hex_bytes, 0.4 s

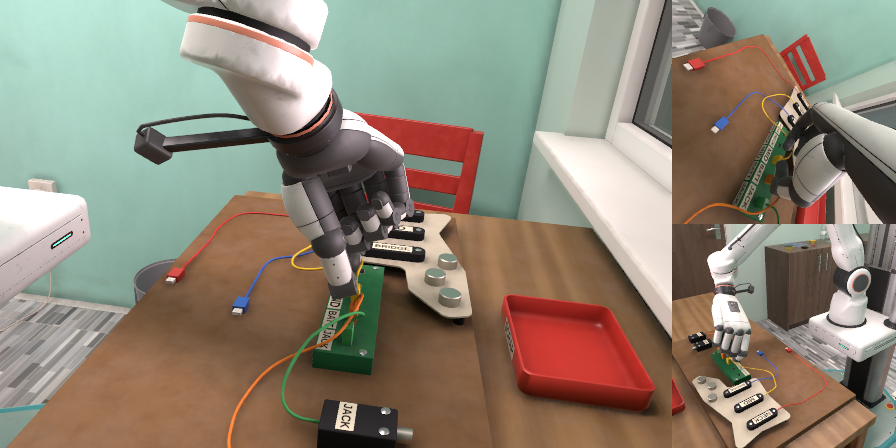R 37 283 505, 35 93 -8, 16 3 99, 9, tips 24 45 155, 25 89 157, 9 62 105, -14 57 94, -30 56 85. Base. Camera 1106, 2 40 92, 100 -6 0

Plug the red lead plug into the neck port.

91D83C6C07CF910546EE9800800800800800800800800800800800800800800800800800800
